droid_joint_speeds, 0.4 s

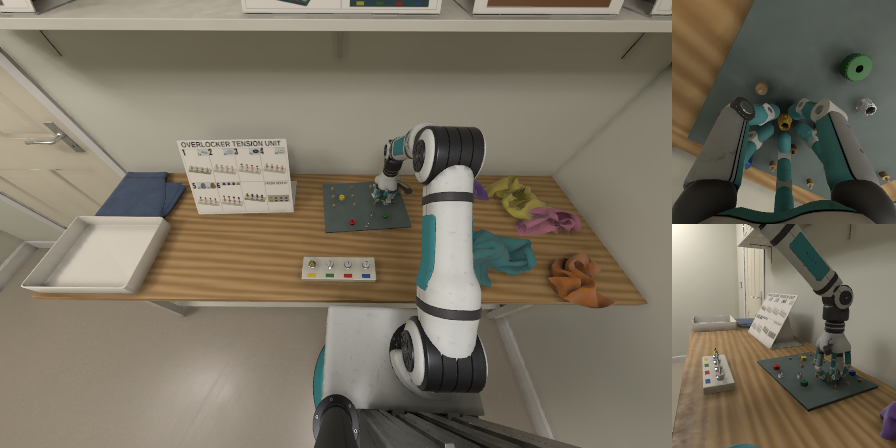R joints -1 49 82 0 48 -81, 685 9 26, 0 0 -100, 14 99 0, 28, tips 0 -22 146, 21 -7 147, 13 18 146, -13 18 146, -21 -6 147. Torso joints 668. Camera 15 190 782, 56 3 -83, 5 -100 0

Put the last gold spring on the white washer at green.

[0.00, 0.01, 0.00, 0.00, 0.00, 0.00, 0.86, 0.000, 0.011, 0.000, -0.013, 0.003, 0.000, -0.009, -0.009, 0.000, 0.005, -0.008, 0.003, 0.012, 0.002, 0.000, 0.000]
